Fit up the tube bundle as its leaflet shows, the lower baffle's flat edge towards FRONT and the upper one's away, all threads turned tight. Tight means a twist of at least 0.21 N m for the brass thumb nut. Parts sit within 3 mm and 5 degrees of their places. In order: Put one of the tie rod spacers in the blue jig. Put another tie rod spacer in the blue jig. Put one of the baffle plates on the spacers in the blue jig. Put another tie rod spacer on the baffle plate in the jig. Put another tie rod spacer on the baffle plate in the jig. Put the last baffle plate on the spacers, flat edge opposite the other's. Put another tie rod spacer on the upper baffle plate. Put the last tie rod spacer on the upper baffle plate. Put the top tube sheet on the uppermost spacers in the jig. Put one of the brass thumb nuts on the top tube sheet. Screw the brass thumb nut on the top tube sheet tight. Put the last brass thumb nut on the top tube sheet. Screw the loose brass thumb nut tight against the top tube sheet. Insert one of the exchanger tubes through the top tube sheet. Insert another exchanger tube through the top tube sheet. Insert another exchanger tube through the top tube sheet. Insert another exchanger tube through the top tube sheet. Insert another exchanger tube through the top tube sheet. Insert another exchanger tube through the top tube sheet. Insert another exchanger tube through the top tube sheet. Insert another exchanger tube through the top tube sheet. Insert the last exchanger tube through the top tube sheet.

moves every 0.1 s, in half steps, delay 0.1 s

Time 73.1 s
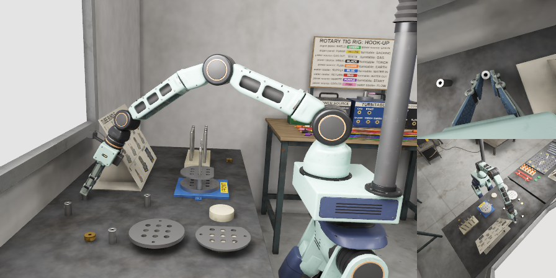C513 R399619543450586500501500600021e508513525

R500496500
R502478502
R510456503
R537444510500496500500
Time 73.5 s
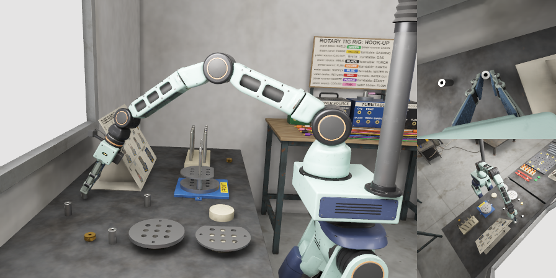C513 R399614543450586500501500600021e510509525

R567446519500492500500
R585454524500490500500
R594462526500488498500
R596464527500488498500
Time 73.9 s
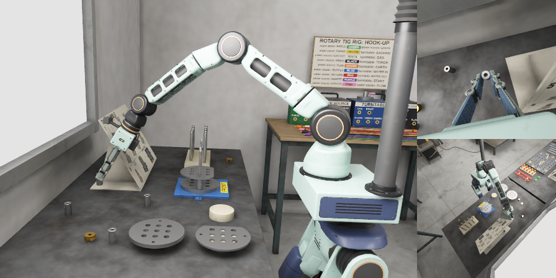C513 R416604548449586498494499600021e522493532

R596464529498488498500
R594464530498486498500
R592464532500486498500e574454532
R590462534500486498500e573458524
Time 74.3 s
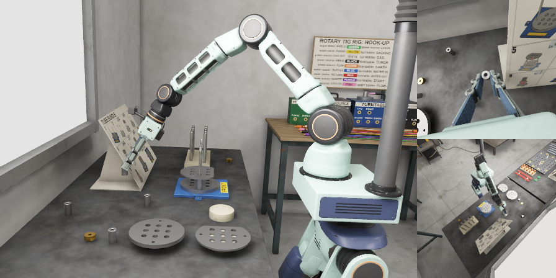C513 R436596554450586493485500599021e539481540

R591462536500486498500e577464525
R589462540500486498500e577470523
R587460542498486498500e574472518
R583460543498486498500
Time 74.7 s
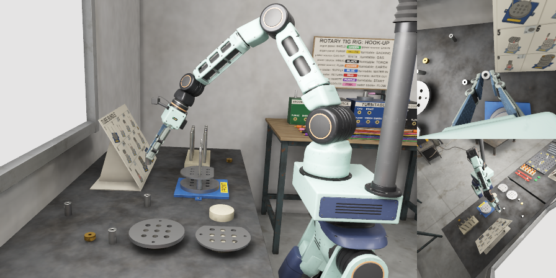C513 R455587563451586488476500597021e556474544

R584458545500486500500
R582458547500486500500
R580456551498486498500
R577456554498484498500
